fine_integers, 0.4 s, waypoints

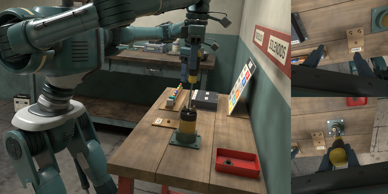R 457 77 276, 0 1 -100, 33 -94 -1, 29. L 388 289 182, -1 0 -100, -22 -98 0, 74. Base. Camera 705 -766 428, -41 86 -30, 89 45 6
45722,7706,27581,-30866,-5250,-21,2903,38756,28934,18250,-31228,3405,167,7393,0,0,0

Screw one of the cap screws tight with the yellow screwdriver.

45747,7649,26712,-31291,-775,-72,5,38755,28931,18249,-31227,3406,167,7393,-28,8,0
